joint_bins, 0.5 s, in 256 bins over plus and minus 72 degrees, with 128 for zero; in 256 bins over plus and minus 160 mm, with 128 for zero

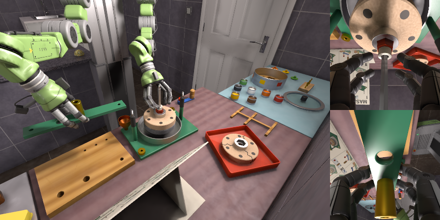R joints 35 33 54 17 84 -150 -140, 559 -425 240, 4 39 -92, -99 10 0, 26, tips 18 -22 145, 18 20 145, -18 27 146, -18 -26 146. L joints -39 9 33 71 129 99 92, 590 -106 173, 59 -4 -80, 6 100 0, 43, tips 19 29 147, 18 -30 146, -18 -29 147, -18 29 147. Torso joints 820. Base. Camera 1062 -489 590, -61 52 -59, 65 76 1

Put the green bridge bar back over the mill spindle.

128 128 128 128 128 128 128 22 128 128 128 128 128 128 128 128 128 128 128 128 123 127 144 124 106 173 119 87 128 128 128 128 128 128 128 128 128 128 128 128 128 128 128 128
